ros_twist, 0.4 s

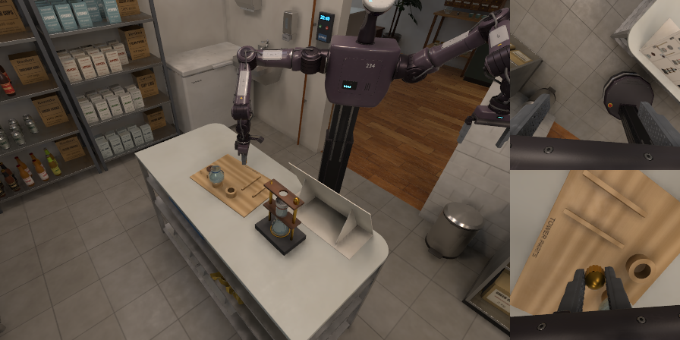R 318 -492 165, 0 0 -100, 99 13 0, 24. L 483 393 535, 0 0 -100, 0 -100 0, 110. Base. Camera 1440 -170 1087, -74 -18 -65, -23 97 0

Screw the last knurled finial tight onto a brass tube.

right_twist: {linear: {x: 0.172, y: 0.060, z: 0.150}, angular: {x: -0.02, y: 0.00, z: 0.67}}
right_gripper: {position: 0.011}
left_twist: {linear: {x: 0.000, y: 0.000, z: 0.000}, angular: {x: 0.00, y: 0.00, z: 0.00}}
left_gripper: {position: 0.110}
cmd_vel: {linear: {x: 0.000, y: 0.000}, angular: {z: 0.000}}
